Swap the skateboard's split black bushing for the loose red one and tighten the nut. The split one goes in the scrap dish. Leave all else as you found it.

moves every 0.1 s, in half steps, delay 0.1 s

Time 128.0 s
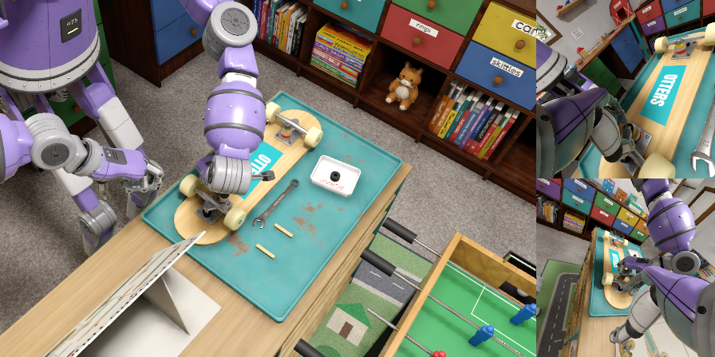C553 R451700391500600500591501541074t514502624i524591626m507592625r490540566e368625348 L493728412500600500538500407002t519466606i520443608m506455563r490457556e495651453

L497500496500470500500t500501500i500499500
L497500494500450498500t500502500
L499500496500420498500t500503500i500498500
L502502498500396500500t500503500i500497500e532514554
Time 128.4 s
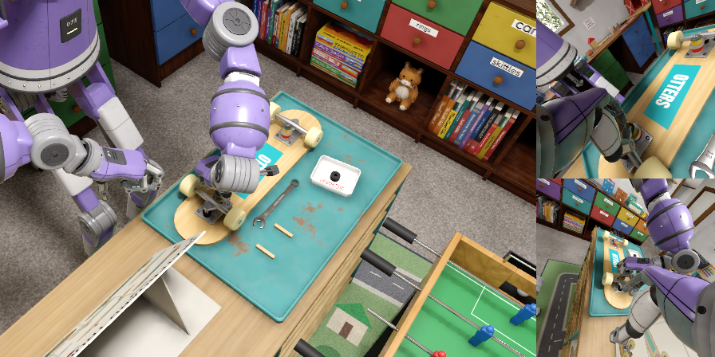C553 R451700391500600500591501541074t514502624i524591626m507592625r490540566e368625348 L493728412500600500555500417003t519467606i520442608m506455563r490457556e496652454

L504502499500382502500i500497500
L504500497500382502500t499501500i499496500m500501505r500502504
L504500499500382500500m500502507r500503506e543522611
L504498499500380500500t499500500i499499500m500502507r500503507
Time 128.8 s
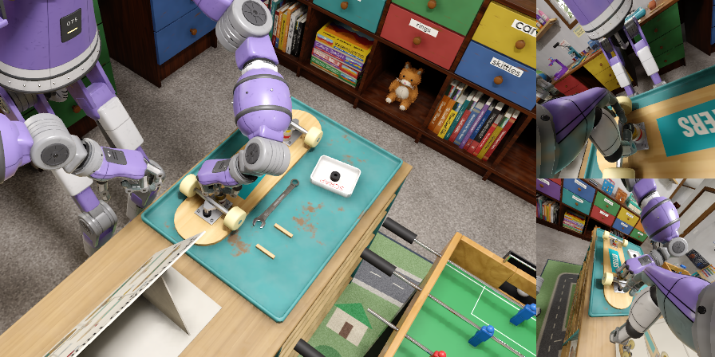C553 R451700391500600500591501541074t514502624i524591626m507592625r490540566e368625348 L493728411500600500598500479008t519470606i520438608m506456564r490458557e503655469

L502498502498380500500i499500500m500500506r500501506
L502500502498382500500r500499504e517510615
L503500504498386500500m500499503
L500500502496394503500e489522589
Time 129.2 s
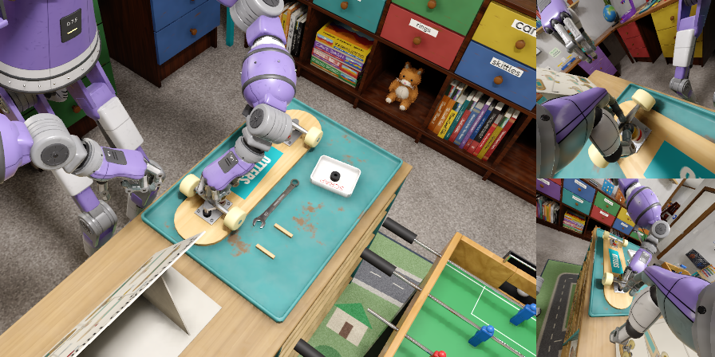C553 R451700391500600500591500541074t514502624i524591626m507592625r490540566e368625348 L494728411501600501581498559008t518470606i518437608m507457573r490460565e509659492

L500500502496398501500r500500501e469542575
L498500502498404500500
L498498502498400498500
L498500500500394498500
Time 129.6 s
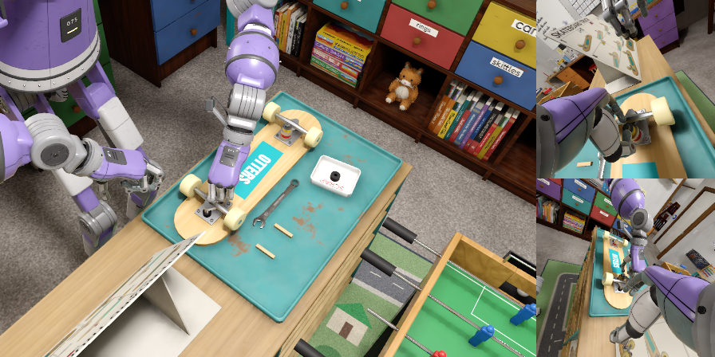C553 R451700391500600500591500541074t514502624i524591626m507592625r490540566e368625348 L495728412500600501521499598008t518470606i518437608m507456574r490460566e505665507

L500500500500386498500
L500498502500378498500
L500498502499380496500
L498498502499380496500
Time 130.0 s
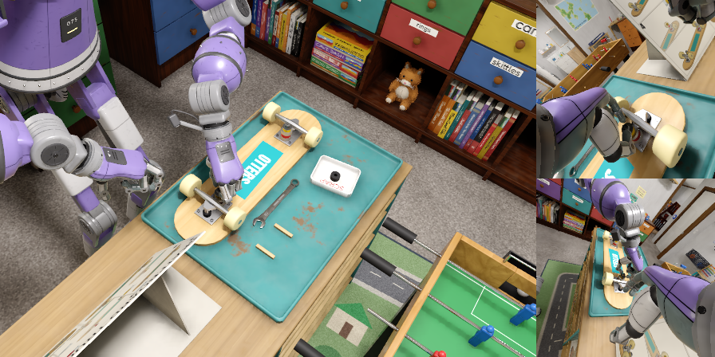C553 R451700391500600500591501541074t514502624i524591626m507592625r490540566e368625348 L495728412499600501446499584008t518470606i518437608m507456574r490460566e489679508

L498500502502380498500e406546413
L496500503502380498500
L496498501502394498500
L494498501502434498500
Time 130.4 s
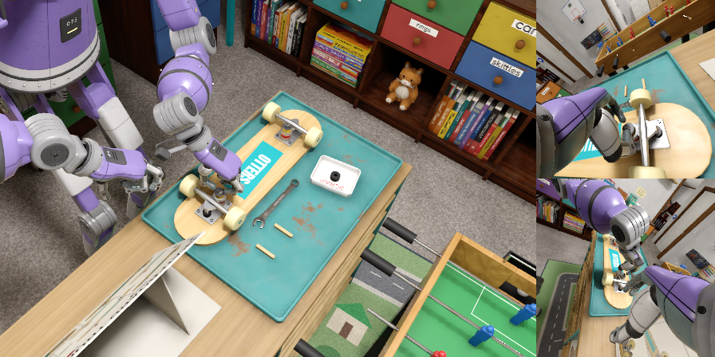C553 R451701391499600500591501541074t514502624i524591626m507592625r490540566e368625348 L495728413499600499401499517008t518470606i518437608m507456574r490460566e470689493

hold
L500500500502496498500
hold
hold
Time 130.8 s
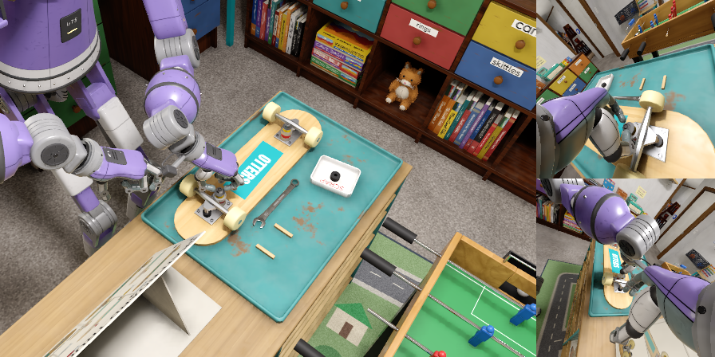C553 R451700391500600500591501541074t514502624i524591626m507592625r490540566e368625348 L494728413500600500401500488008t518470606i518437608m507456574r490460566e464690485

Lt499496500i500504500
L500500500500502500500t499495500i500505500
L500500500500508500500t500496500i501505500e511498506
L500500500500516500500t500497500i500505500
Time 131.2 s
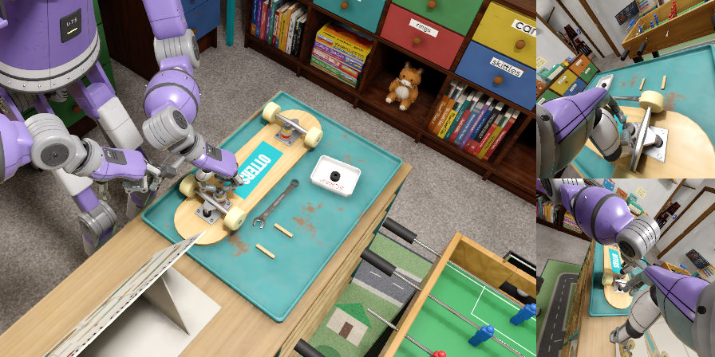C553 R451700391500600500591501541074t514502624i524591626m507592625r490540566e368625348 L494728413500600500401500488004t517467606i518440608m507456574r490460566e464690485

L500500500500532500500i500500499
L500500500500552500500t500501499i500503498
L502502500500580500500t501498498i501505497m500500498r500500498e557488570
L504502499500604500500t501496497i502508496m500500497r500500497
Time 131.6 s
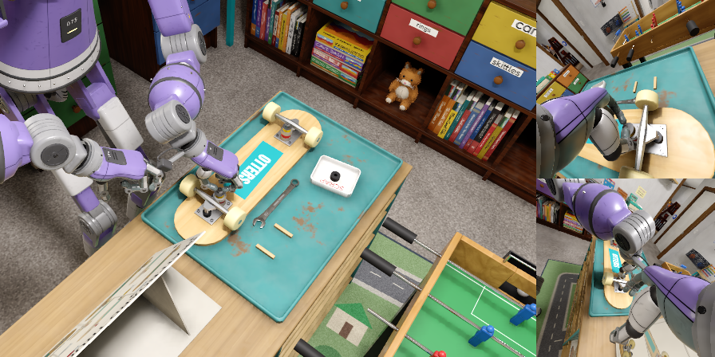C553 R451701391500600500591500541074t514502624i524591626m507591625r490540566e368625348 L494728413500600500400500510001t517465606i518441608m507456574r490460566e469690491

L502502500500614500500t501494496m500500497
L500500498500616500500t500492496i501508496m500500497r500500497e593446571
L500500498500618502500i501508497m500500497r500500497
L500502498500620502500m500500497
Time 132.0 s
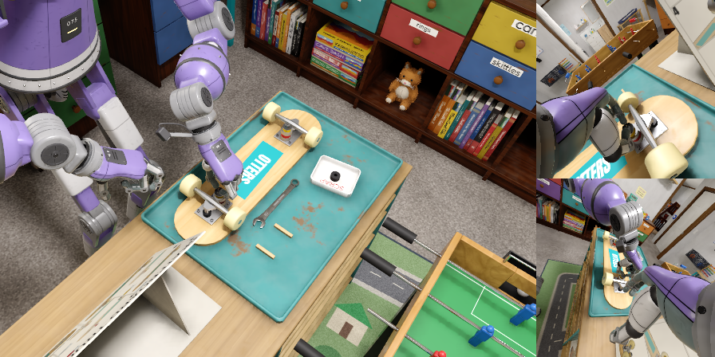C553 R451700391500600500591500541074t514502624i524591626m507592625r490540566e368625348 L495728412501600500435500576002t518466606i519442607m507456571r490460563e485682506

L500502498500612502500t501492496m500500497r500500497
L500502498500604502500
L500502498500598502500m500500497r500499497
L500502498500596502500e547442451
